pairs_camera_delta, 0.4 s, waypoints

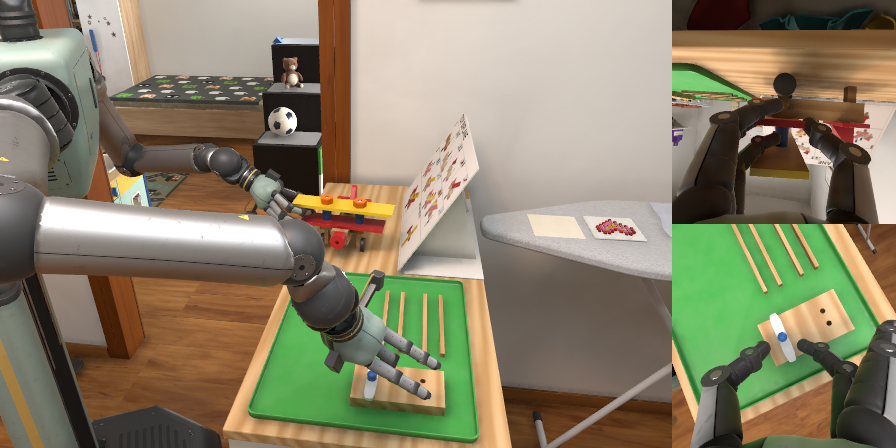R 52 208 813, 29 52 80, 86 23 -46, 30, tips 0 -25 145, 23 101 131, 0 23 146, -23 103 129. L -76 -20 1274, 83 55 1, 28 -45 85, 48, tips 0 30 145, 23 -10 143, 0 -35 148, -23 -10 143. Base. Camera 659, -1 -88 -47

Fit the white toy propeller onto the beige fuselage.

R: position x=+4 y=+24 z=+27 rotation rx=-0.3 ry=-0.3 rz=-0.5 grip=-1 thumb thumb_x=+0 thumb_y=+1 thumb_z=+0 index index_x=+0 index_y=+2 index_z=-1 middle middle_x=+0 middle_y=-1 middle_z=+0 ring ring_x=+0 ring_y=+0 ring_z=+1 | L: position x=+0 y=+0 z=+0 rotation rx=+0.0 ry=+0.1 rz=+0.0 grip=-15 thumb thumb_x=+0 thumb_y=-20 thumb_z=-6 index index_x=+0 index_y=-1 index_z=+0 middle middle_x=+0 middle_y=+28 middle_z=-7 ring ring_x=+0 ring_y=+0 ring_z=+0 | base forward=+0 left=+0 turn_left=+0.0
